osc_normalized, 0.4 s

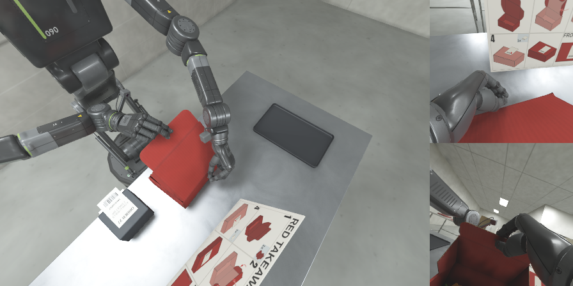R 499 -7 225, 78 41 -47, 50 4 86, 0, tips 16 39 124, 26 50 126, 6 50 124, -10 42 56, -22 41 51. L 656 23 70, -11 -60 -79, -96 -14 24, 0, tips 15 -42 124, 24 -51 126, 7 -50 125, -10 -41 61, -21 -40 55. Base. Camera 822 -149 747, -32 36 -87, 74 67 0

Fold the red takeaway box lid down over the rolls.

[-0.039, -0.004, -0.052, 0.036, -0.397, 0.014, 1.00, 0.005, 0.007, -0.002, 0.000, 0.000, 0.000, 0.000, 0.000, 0.000, 0.000, 0.000, 0.000, 0.000, 0.000, 0.000, 0.000, 0.000, 0.000, 0.000, 0.000, 0.000, 1.00, 0.000, 0.000, 0.000, 0.000, 0.000, 0.000, 0.000, 0.000, 0.000, 0.000, 0.000, 0.000, 0.000, 0.000, 0.000, 0.000, 0.000, 0.000]
